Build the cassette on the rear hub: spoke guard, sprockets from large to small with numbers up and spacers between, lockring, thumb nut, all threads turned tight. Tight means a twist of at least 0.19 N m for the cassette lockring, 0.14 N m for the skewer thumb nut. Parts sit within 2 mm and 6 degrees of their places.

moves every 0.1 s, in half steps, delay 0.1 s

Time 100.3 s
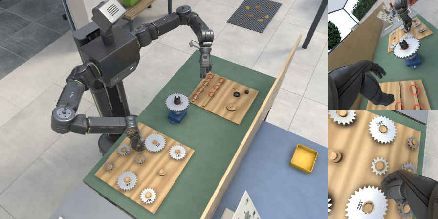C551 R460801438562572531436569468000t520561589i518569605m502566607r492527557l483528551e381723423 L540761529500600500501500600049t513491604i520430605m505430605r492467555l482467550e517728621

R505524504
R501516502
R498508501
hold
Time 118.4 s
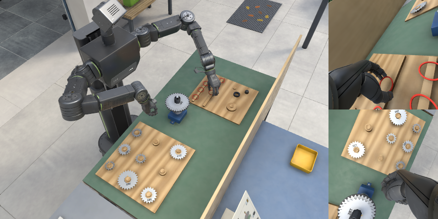C551 R478765471565557550454582465000t518557592i518569605m504570605r492527557l483528551e393707428 L557802531502600497455503589037t513485604i520436606m505436605r491465551l482466547e520735618

hold
hold
L490488494501506502500
L477476487501512502500
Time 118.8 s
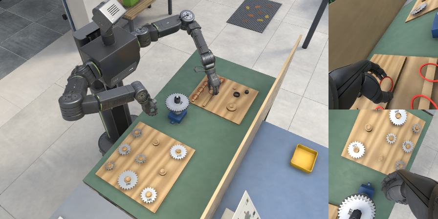C551 R478765471565557550454582465000t518557592i518569605m504570605r492527557l483528551e394707428 L557802531501600498455503589037t513485604i520436606m505436605r491465551l482466547e520735618

L462460475501522502500
L444446464501532502500
L431432455499540503500
L423420448500546504500
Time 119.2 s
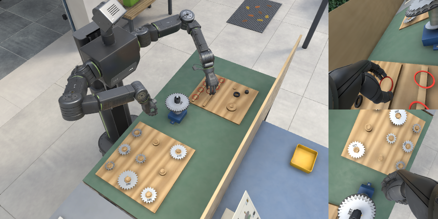C551 R478765471565557550454582465000t518557592i518569605m504570605r492527557l483528551e394707428 L549793525500600498472502596037t513485604i520436606m505436605r491465551l482466547e520733618

L416416445500550504500
L415412443500552504500e519472463
L413412442500552504500
L413412444500552504500
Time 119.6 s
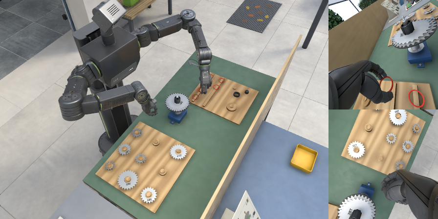C551 R478765471565557550454582465000t518557592i518569605m504570605r492527557l483528551e394707428 L537781517498600498496501600037t513485604i520436606m505436605r491465551l482466547e523730613

L411412443500552504500
L411412443500552504500
L413418442501552506500
L413428442501548506500
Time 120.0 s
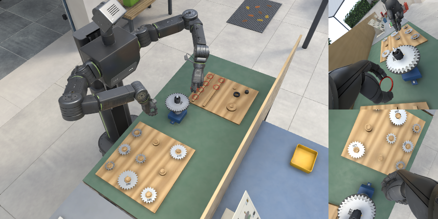C551 R478765471565557550454582465000t518557592i518569605m504570605r492527557l483528551e394707428 L524768508495600500523501597037t513485604i520436606m505436605r491465551l482466547e526725604

L413450442500536504500e518468427
L410472442499522503500
L414494446
L424510452
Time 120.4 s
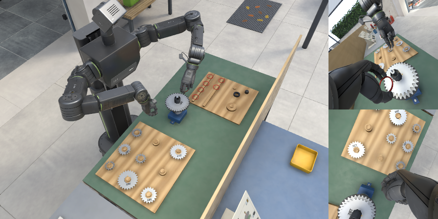C551 R478765471565557550454582465000t518557592i518569605m504570605r492527557l483528551e393707428 L510762499494600501538501592037t513485604i520436606m505436605r491465551l482466547e529720593

L445524466
L466536479
L482542492
L491540500
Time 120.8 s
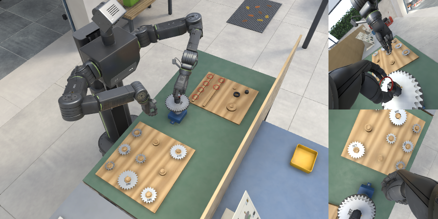C551 R478765471565557550454582465000t518557592i518569605m504570605r492527557l483528551e393707428 L504767494493600501539501592037t513485604i520436606m505436605r491465551l482466547e530721587

L496528502
hold
L498506501
hold
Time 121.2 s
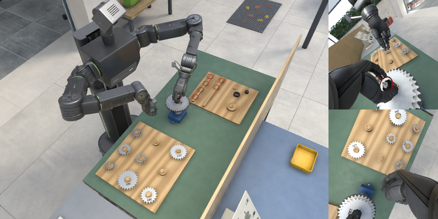C551 R478765471565557550454582465000t518557592i518569605m504570605r492527557l483528551e393707428 L503770494493600501539502592037t513485604i520436606m505436605r491465551l482466547e530723587

hold
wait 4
L500500504491500505500
L501502506481500508500
L503506510476500510500
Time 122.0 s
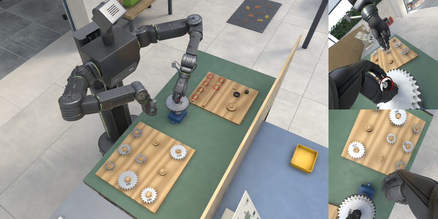C551 R478765471565557550455582465000t518557592i518569605m504570605r492527557l483528551e393707428 L503771494492600497539506592037t513485604i520436606m505436605r491465551l482466547e530724589

L502508512474500511500
L501508511480500509500
L500506504e497510515
hold
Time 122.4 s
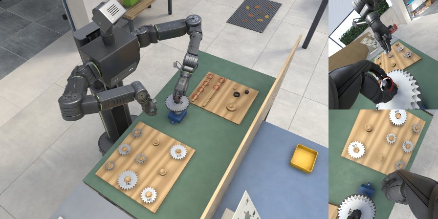C551 R478765471565557550454582465000t518557592i518569605m504570605r492527557l483528551e393707428 L504772495487598486538518591037t513485604i520436606m505436605r491465551l482466547e529728595

L496502497
L495500496
L494500494502500499500
L495500496510500497500
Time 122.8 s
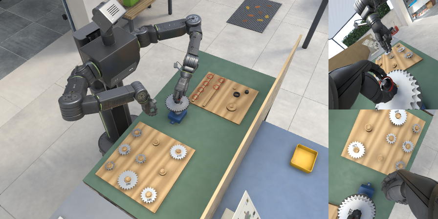C551 R478765471565557550454582465000t518557592i518569605m504570605r492527557l483528551e393707428 L504772495486598485538519590037t513485604i520436606m505436605r491465551l482466547e529728595

L495502496515500494500
L495502496520500491500
L495502496522500490500
L496502497518500491500
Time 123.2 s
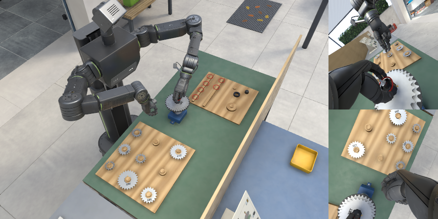C551 R478765471565557550454582465000t518557592i518569605m504570605r492527557l483528551e393707428 L504773494489599493539511592037t513486604i520437606m505436605r491465551l482466547e530725590

L498500501511500494500
hold
hold
hold
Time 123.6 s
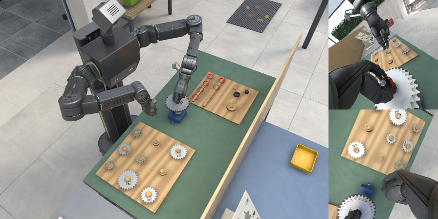C551 R478765471565557550454582465000t518557592i518569605m504570605r492527557l483528551e393707428 L504773494492600499539504592037t513486604i520437606m505436605r491465551l482466547e530724588

L496500502
L496504502
L496512502
L498518501
L498524501
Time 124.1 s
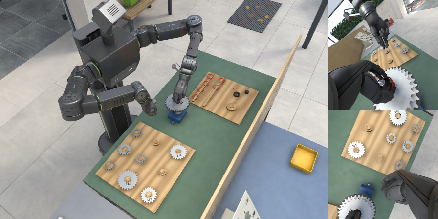C551 R478765471565557550454582465000t518557592i518569605m504570605r492527557l483528551e393707428 L503775494492600499539504592037t512486604i520437606m505436605r491465551l482466547e530724588

L498524501
L498518501
hold
hold
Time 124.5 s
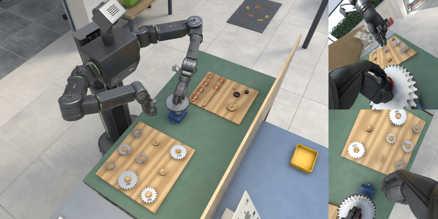C551 R478765471565557550454582465000t518557592i518569605m504570605r492527557l483528551e393707428 L503778494492600499539504592037t512486604i520437606m505436605r491465551l482466547e530726588

hold
hold
R490504490 Lt501497500i500501500m500501500
R481510474498502501500e478504496 Lt500501500i500501500m500501500
R466518453499506503500e460512492 Li500499500m500499500
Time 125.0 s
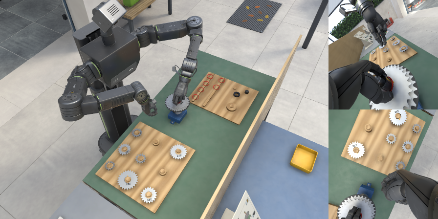C551 R477766469565557550454582465000t518557592i518569605m504570605r492527557l483528551e392707428 L504778494492600499539504592038t513486604i520436606m505436605r491465551l482466547e530726588

R453526432497508504500e442520490 L496498502t500502500i500498500m500498500
R440534414498512505500e425530488 L498484501t500502500i500497500m500497500
R433540400497512506500 L498466501t500503500i500497500m500497500
R426542392495514507500 L498442501t500504500i500495500m500496500r500500502l500500501
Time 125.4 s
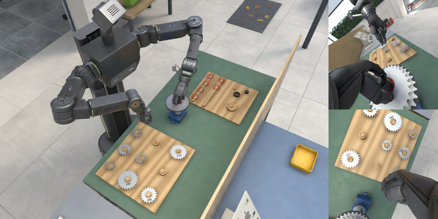C551 R469771457566559546451581467000t518557592i518569605m504570605r492527557l483528551e381711426 L504776494492600499539504592043t513489604i520434606m505433605r491465551l482466547e530725588

R424544388495514507500 L499426503e496468505
R424546388496516509500 L507420510500498500500l500500501
R424546388496516509500 L518424522500494500500r500500502l500500501
R424546388496516509500 L545446546501486497500l500500501
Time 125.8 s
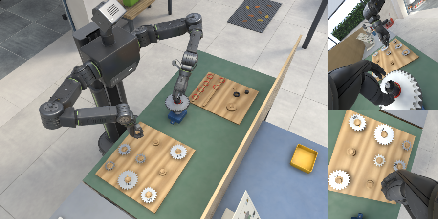C551 R456779436567563539444578470000t518557592i518569605m504570605r492527557l483528551e368718426 L505763496492600499537504593049t513492604i520430606m505430605r491466554l481466548e529721590

R425544388495514507500e442532511 L569470570503478496500
R425544388495514507500e449526511 L589488586502472495500r500500501
R425544388495514507500 L599496597503470494500l501500501
R424544387495516507500 L601502600503468494500r500501501
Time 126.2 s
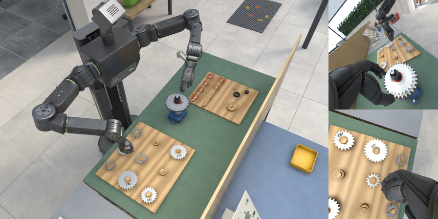C551 R445786418568566532440575473000t518557592i518569605m504570605r492527557l483528551e358723428 L519761509495600499523502597049t513492604i520430606m505430605r491466555l482466549e526722604

R425546386495516507500 L601504600503468494500
R425546386495516507500 L597504596503468494500l500501500
R426544387495516507500 L589502586503472494500
R430542395495514507500 L572502571503476494500l500501500
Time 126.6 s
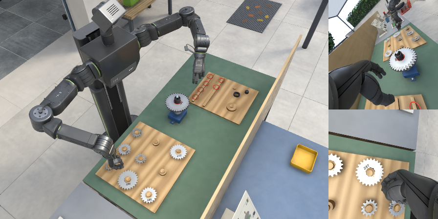C551 R434792402568569527435573476000t518557592i518569605m504570605r492527557l483528551e354727429 L533761522498600499509501600049t513492604i520430606m505430605r491467556l482467549e520727617

R435538403495512507500 L553502553502484495500l500500501
R447530422497510506500 L531502533501490497500
R462522441496508505500 L517500518
R477512465497506504500
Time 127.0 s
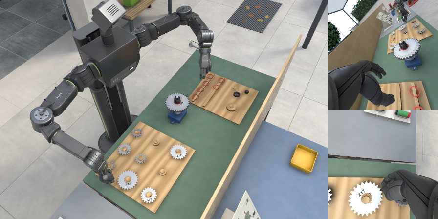C551 R426798389567571522432570479000t518557592i518569605m504570605r492527557l483528551e354729429 L540761528500600499502501600049t513492604i520430606m505430605r491467556l482467550e518728621

R488506482
R494500494498502501500
hold
R498498501
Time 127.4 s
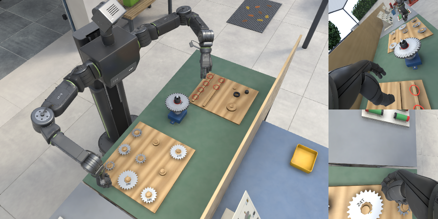C551 R424799386566572520431569480000t518557592i518569605m504570605r492527557l483528551e355729428 L540761529500600500501500600049t513492604i520430606m505430605r491467556l482467550e518728621

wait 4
R502500504
hold
hold
R499498503
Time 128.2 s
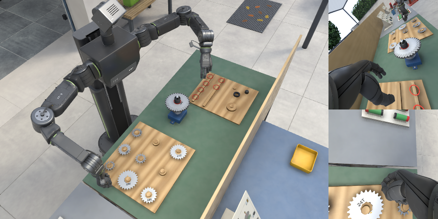C551 R424799386566572520431569480000t518557592i518569605m504570605r492527557l483528551e355729428 L540761529500600500501500600049t513492604i520430606m505430605r491467556l482467550e518728621

hold
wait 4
R510502506
R521508509
R528518510
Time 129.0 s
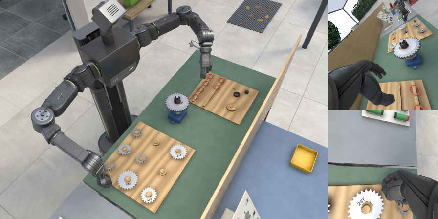C551 R426799387566572520431569480000t518557592i518569605m504570605r492527557l483528551e356729428 L540761529500600500501500600049t513492604i520430606m505430605r491467556l482467550e518728621

R526528511
R518532508
R510528506
R504518503
